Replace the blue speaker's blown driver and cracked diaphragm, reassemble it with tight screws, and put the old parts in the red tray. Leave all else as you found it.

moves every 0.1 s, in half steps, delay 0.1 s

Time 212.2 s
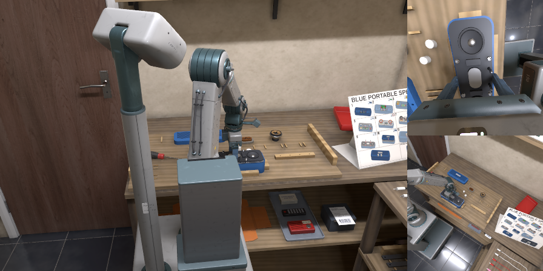C530 R523690531500600501508501400078e500575467

hold
hold
hold
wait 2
R500468500
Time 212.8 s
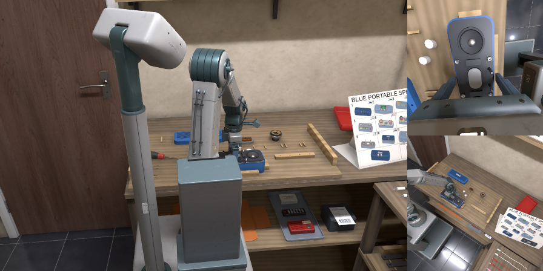C530 R523691531500600500508500400094e500575467

R498440499
R484442501501500498500
R464462510500502493500
R434480518499506487500
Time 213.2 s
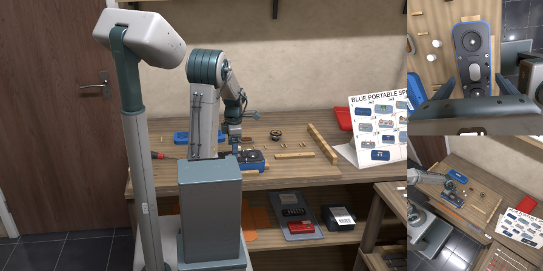C530 R521681531501600501508501400094e497573460

R412490522500508483488
R403498525502508480500
R400502526502508480488
R398506525499510480500
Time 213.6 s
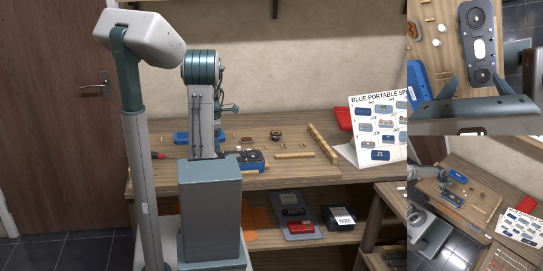C530 R505679536513599501503501400082e494573461

R400508526499510480490
R400508526499510480500
R398508525499510480490
R398510525499508480500
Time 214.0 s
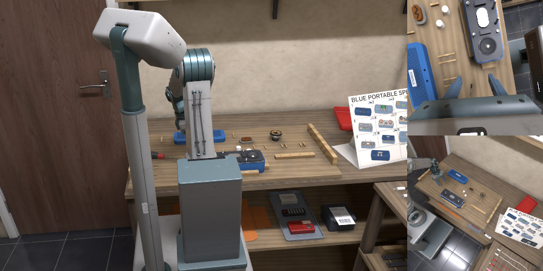C530 R482680541528596499496500400061e489576471

R400510526499508480497e442532567
R401510524498508482500e433538566
R399512523498508482500
R399514523498510482500
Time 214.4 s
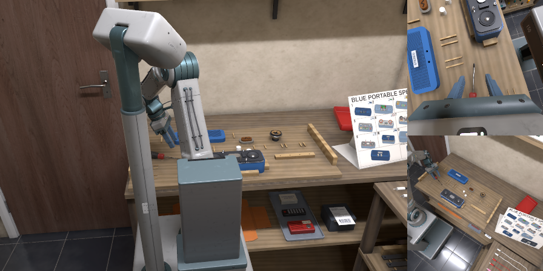C530 R460682547542591496490500400048e477582486

R401514524496510481500
R415512522497508483500
R434512515499504487500
R464506507500502493500
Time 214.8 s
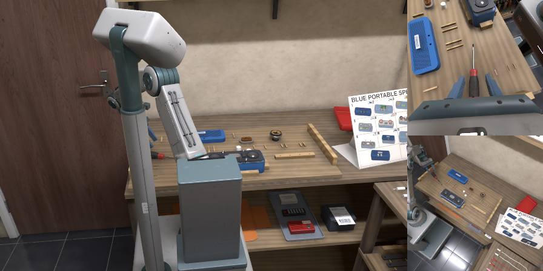C530 R438686552555583490483500401048e458598501

hold
R502500501
hold
hold
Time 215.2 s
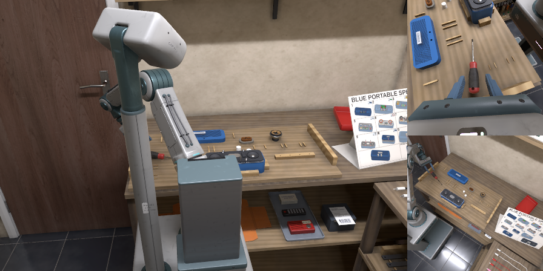C530 R435686553557582490482500402048e457599502

hold
R501522506
R500542510500502500500
R502544508
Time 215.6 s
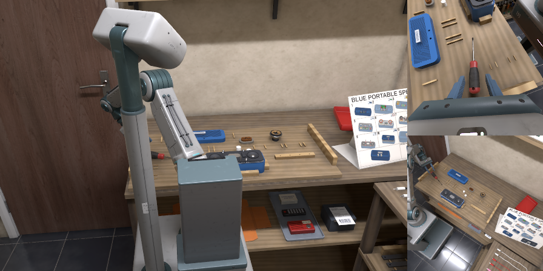C530 R435690553557582490482500402048e456600502

R502536504
R502532501
R499530502
R500528500
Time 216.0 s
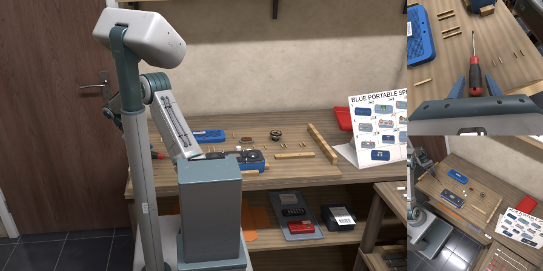C530 R435698554557582490481500402048e455604505

R501524498
R500516500
hold
hold
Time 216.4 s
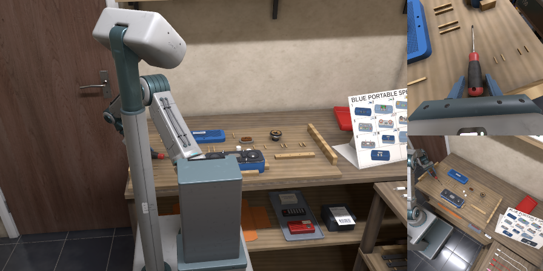C530 R435702554557582490482500402048e453606507

hold
R500500500500502500460
R500500500500502500460
R500500500500500500467
hold
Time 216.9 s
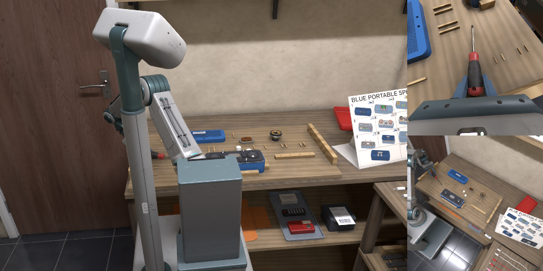C530 R435702554557582489481500402032e453606507

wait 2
R504468501499502502500
R511434502499504504500
R528416509503512509500
R544418518504520515500
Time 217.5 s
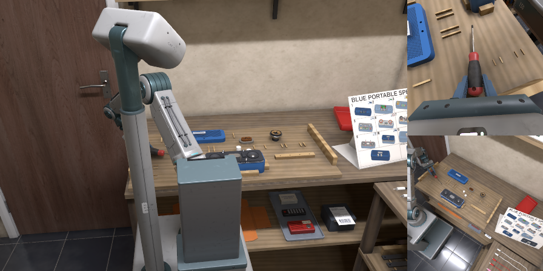C530 R436693555554583488479500402032e458600504

R560424526505528521500
R570432529507532522500
R577440529510532521500
R582446529511534522500
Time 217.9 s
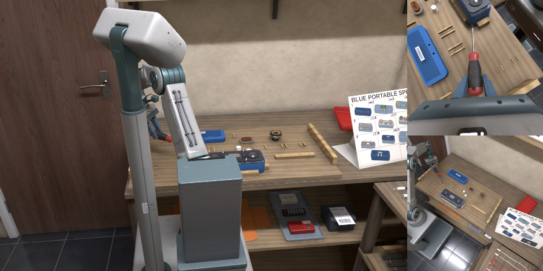C530 R450677561538591483458500409032e472591499

R583450528513536523500
R586454527516536523500
R590458525518536520500
R591460523518536520500
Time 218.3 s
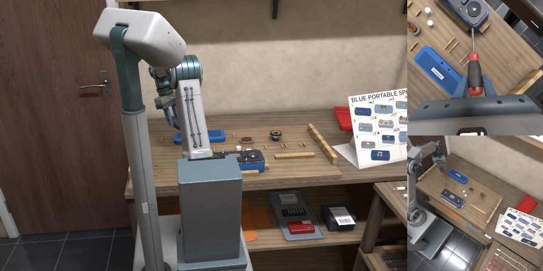C530 R468667567517598486435500424032e485584492

R593464520521536519500
R596466520524538519500
R598466516525538517500
R599470515526538515500
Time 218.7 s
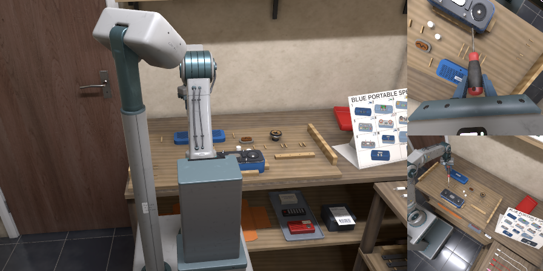C530 R489659571500600500416500445032e494580484

R601474511528540512500
R602478510529542510500
R606484508532544510500
R606490505532542507500
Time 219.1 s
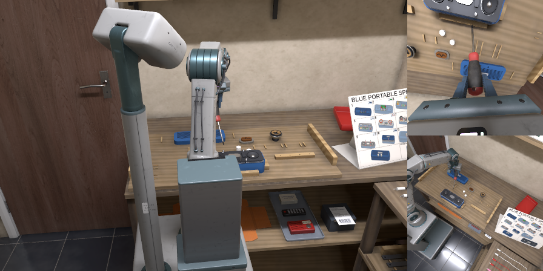C530 R508654573494598520405500469032e498577477

R596504505522528503500
R579522508510514500500
R550540505503506499500
R523548494
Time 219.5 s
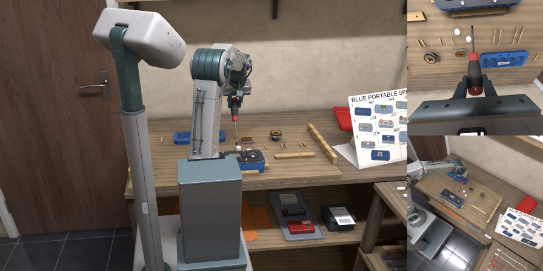C530 R530656575497593537400500491032e502577474

R506548485
R502544482
R502528487
hold
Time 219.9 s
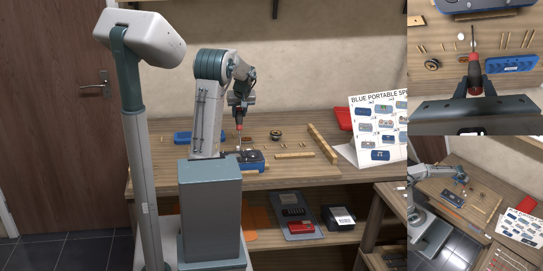C530 R532665572497593537400501492032e503577475

hold
hold
R501496484494500501500
R503494468490500500500
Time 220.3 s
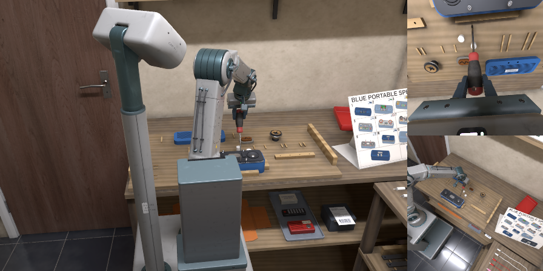C530 R532667570497593536400500492032e503577474

R504488462486500500500
R505488457478500497500
R505488457475498497500
R504488459475500497500
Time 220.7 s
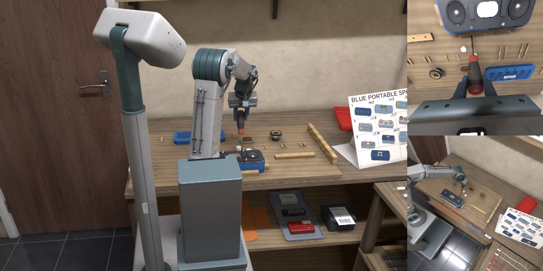C530 R533664563498596526400500491032e502576472

R505488457476500496500
R503490453475500497500
R503494453474500499500
R503496456474500499500
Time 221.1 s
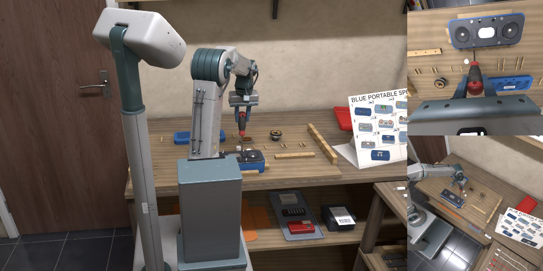C530 R534662554500599511400500491032e501575470

R503496463478500500500
R503492475486498500500
R500482490490492500500
R499470504494478501500
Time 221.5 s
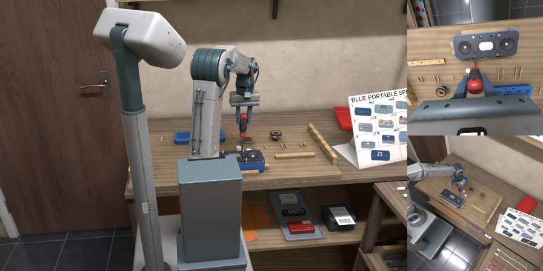C530 R534660548500600500401500489031e501575470

R500452507497442501500
R501436503500408500500
R499434497502392501500
R503446492502388501500
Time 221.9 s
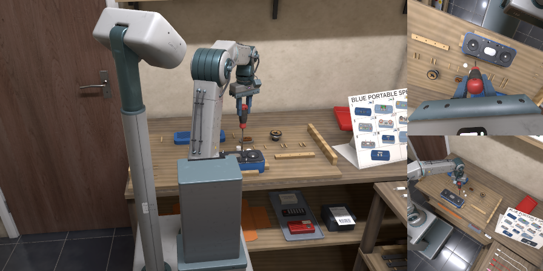C530 R534649549500600499418499443031e501575470

R514462476502386501500
R523476460500386500500
R521488459500386500500
R515496471502394501500
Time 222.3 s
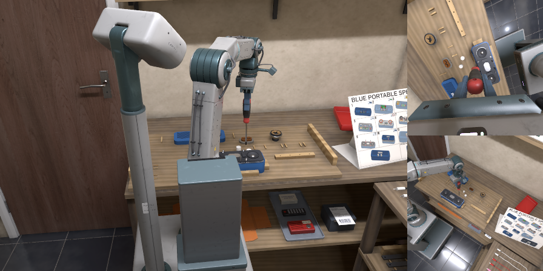C530 R538642542500600499500499400031e501574463

R509500484502434501500
hold
R500500500500496500500
hold
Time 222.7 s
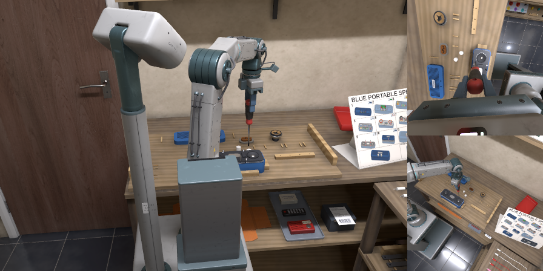C530 R539642540500600500529500404031e500573461

hold
R484506499502490501500
R471512500503480502500
R476514500502476501500
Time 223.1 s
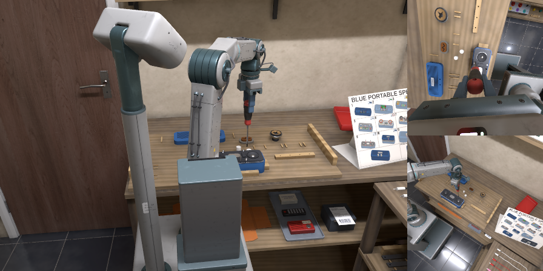C530 R537643540499600500534501406031e500573461

R488514499500478500500
R498518499500486500500
R500520500500504500500
R500514500500550500500
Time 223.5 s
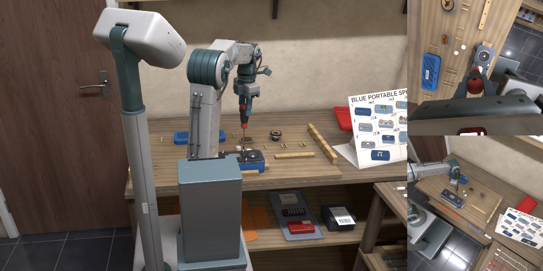C530 R534647540499600501544501410031e499573460

R500506500500594500500
R499506502499616502500
R501506503499620502500
R501506503500622500500
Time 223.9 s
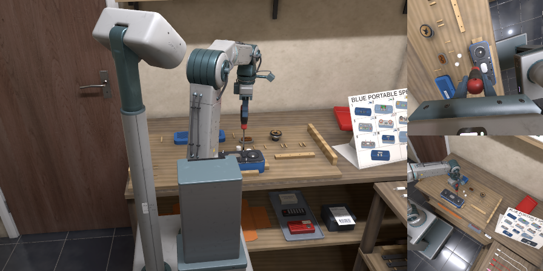C530 R534647540500600501478501402031e499573460

R500506500500622500500
R502506501500620500500
R502506501500620500500
R502506501500622500500
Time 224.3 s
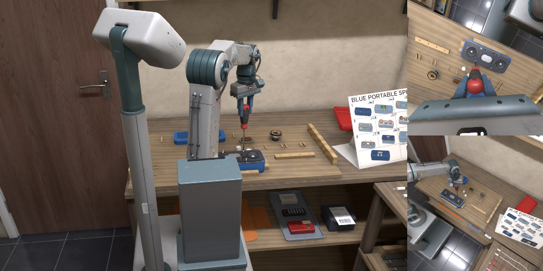C530 R534647540501600501410501456031e499573460

R502506501500622500500
R502506501500622500500
R502506501500622500500
R502506501500620500500
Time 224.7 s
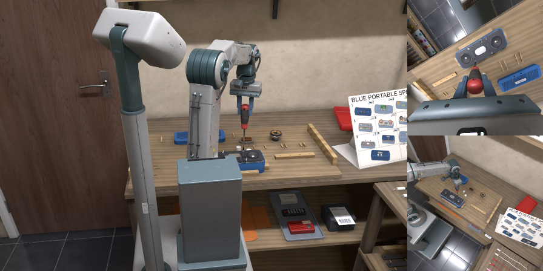C530 R534647540501600500415501553031e499573460

R502506501500620500500
R502506501500622500500
R501506498500622500500
R501506498500620500500
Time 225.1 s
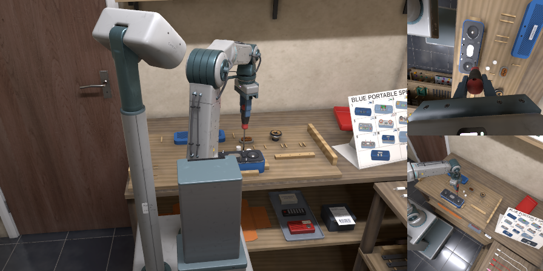C530 R535647540500600499488501599031e499573461

R500506500498620499500
R500506500498622499500
R500506500498622499500
R501506498500622500500
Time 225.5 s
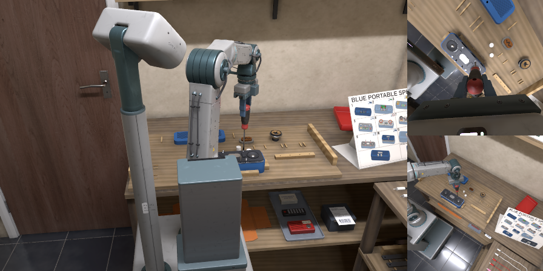C530 R535647540500600499562501578031e499573461

R501506498500612500500
R500506500500570500500
R500506500498528499500
hold
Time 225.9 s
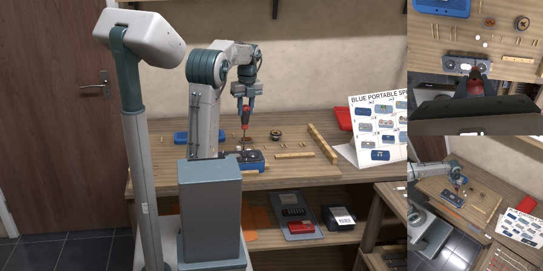C530 R535647540499600500597501526031e498573461

hold
R501496498
R501486498500492500500
R500486500500452500500
R502492501500408500500
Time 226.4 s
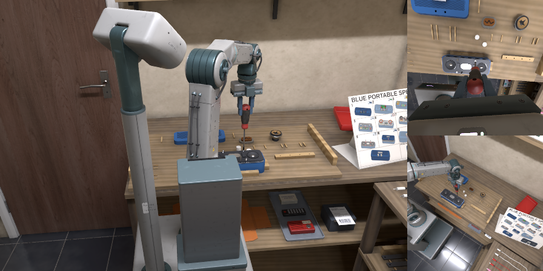C530 R535645540499600499595501531031e498573461

R502498501500386500500
R500500500500382500500
R500500500500384500500
R501500503500384500500
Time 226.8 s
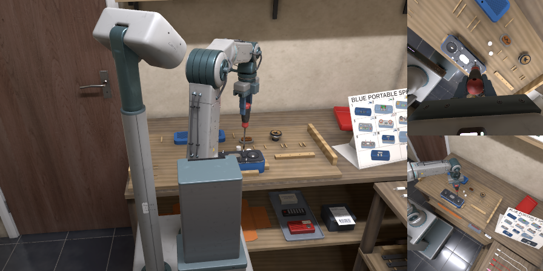C530 R535645540500600499540501591031e498573461

R501498503500382500500
R500498500500382500500
R498500499500384500500
R499500502500384500500
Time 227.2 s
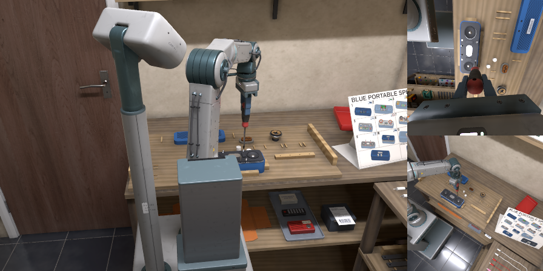C530 R535645540501600499465501594031e498573461

R499500502500382500500
R500500500500382500500
R498498499500382500500
R498498499500382500500
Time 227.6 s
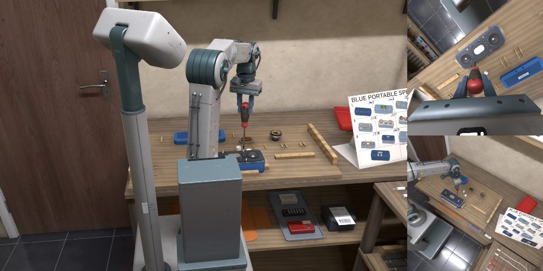C530 R535645540501600500406501533031e498573460

R500500500500384500500
R500500500500384500500
R500500500500382500500
R498500499500382500500
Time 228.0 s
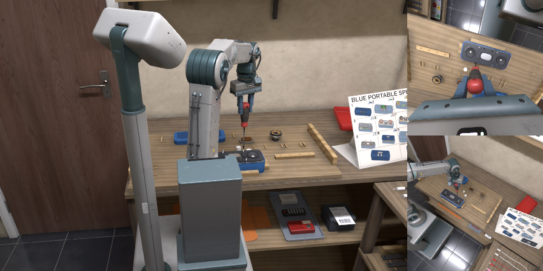C530 R534645540500600501421501439031e499573460

R498500499500382500500
R501498498500382500500
R501498498500384500500
R501502498502392501500
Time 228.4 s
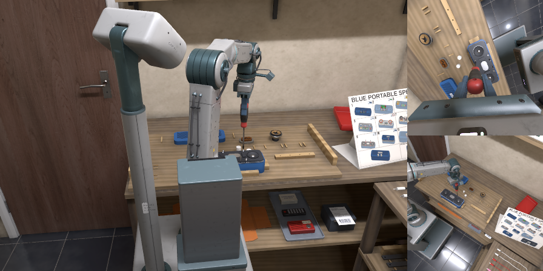C530 R534645540499600501497501400031e499573460

R500510500502432501500
R500518500500482500500
R499514502500544500500
R499506502500592500500
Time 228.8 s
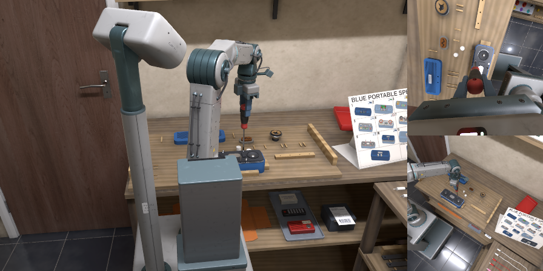C530 R534647540499600501531501405031e499573460

R499504502500614500500
R500504500500618500500
R502504501500620500500
R502504501500620500500
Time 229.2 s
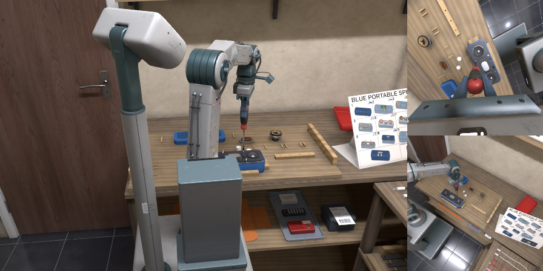C530 R534647540500600501461501408031e499573460

R501504503500618500500
R502504501500618500500
R502504501500620500500
R502504501500620500500
